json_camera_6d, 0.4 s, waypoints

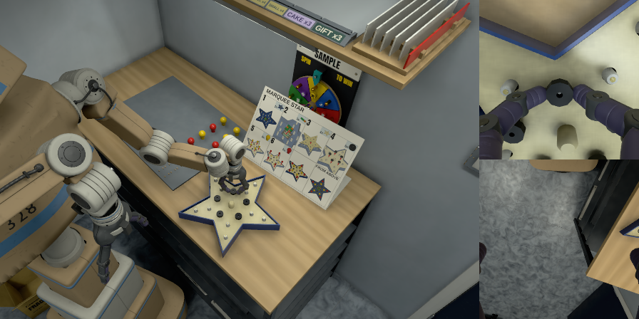R -253 197 811, -1 64 77, 41 -70 59, 126, tips 0 -74 146, 0 74 147. L -24 114 1344, -1 64 77, 98 17 -13, 21, tips 0 20 146, 0 -18 147. Base. Camera 1158, 1 -64 -77
{"right": {"position": [-0.253, 0.197, 0.811], "rotation": [-0.913, -0.322, 0.250, 0.408, -0.701, 0.585], "gripper": 0.126, "thumb": [0.000, -0.074, 0.146], "index": [0.000, 0.074, 0.147]}, "left": {"position": [-0.024, 0.114, 1.344], "rotation": [0.218, -0.752, 0.623, 0.976, 0.173, -0.133], "gripper": 0.021, "thumb": [0.000, 0.020, 0.146], "index": [0.000, -0.018, 0.147]}, "base": [0.000, 0.000, 0.000]}

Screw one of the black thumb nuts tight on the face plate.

{"right": {"position": [-0.253, 0.197, 0.811], "rotation": [-0.913, -0.322, 0.250, 0.408, -0.701, 0.585], "gripper": 0.126, "thumb": [0.000, -0.074, 0.146], "index": [0.000, 0.074, 0.147]}, "left": {"position": [-0.024, 0.115, 1.346], "rotation": [0.765, -0.494, 0.413, 0.644, 0.598, -0.478], "gripper": 0.004, "thumb": [0.000, 0.009, 0.142], "index": [0.000, -0.003, 0.141]}, "base": [0.000, 0.000, 0.000]}
